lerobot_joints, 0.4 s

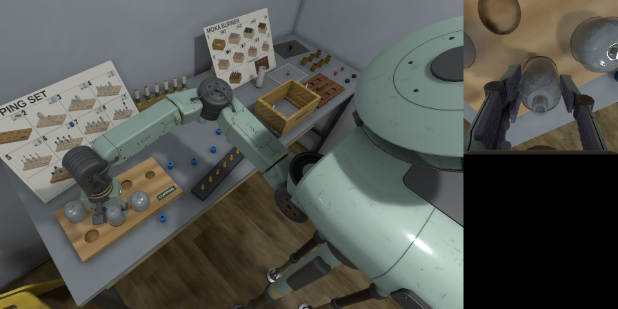R joints 1 107 -91 97 -74 87 -53, 573 389 886, 1 0 -100, -52 -85 0, 46. Torso joints 618. Base. Camera 164 408 1610, 39 -48 -79, -68 -73 11
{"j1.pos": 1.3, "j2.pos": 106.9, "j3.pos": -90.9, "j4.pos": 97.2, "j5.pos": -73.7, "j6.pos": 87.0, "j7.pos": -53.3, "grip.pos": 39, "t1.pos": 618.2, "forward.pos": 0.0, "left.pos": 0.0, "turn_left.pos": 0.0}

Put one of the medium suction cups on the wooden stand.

{"j1.pos": 1.1, "j2.pos": 106.3, "j3.pos": -91.6, "j4.pos": 97.5, "j5.pos": -74.3, "j6.pos": 86.3, "j7.pos": -53.0, "grip.pos": 34, "t1.pos": 618.3, "forward.pos": 0.0, "left.pos": 0.0, "turn_left.pos": 0.0}
